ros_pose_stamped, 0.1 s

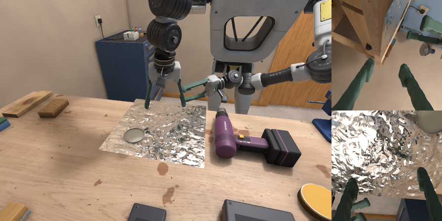R 551 -334 66, -17 -4 -99, 29 -96 -1, 124. L 399 -277 30, 51 -85 -15, 29 1 96, 54. Camera 1065 -215 391, -81 -19 -56, -22 98 -1
right_pose: {position: {x: 0.5513, y: -0.3343, z: 0.0656}, orientation: {x: 0.986, y: 0.145, z: -0.085, w: 0.005}}
right_gripper: {position: 0.1240}
left_pose: {position: {x: 0.3985, y: -0.2766, z: 0.0298}, orientation: {x: 0.698, y: 0.292, z: 0.093, w: 0.647}}
left_gripper: {position: 0.0538}

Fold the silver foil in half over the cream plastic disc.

right_pose: {position: {x: 0.5504, y: -0.3366, z: 0.0681}, orientation: {x: 0.987, y: 0.122, z: -0.104, w: 0.014}}
left_pose: {position: {x: 0.3959, y: -0.2874, z: 0.0200}, orientation: {x: 0.699, y: 0.285, z: 0.109, w: 0.647}}
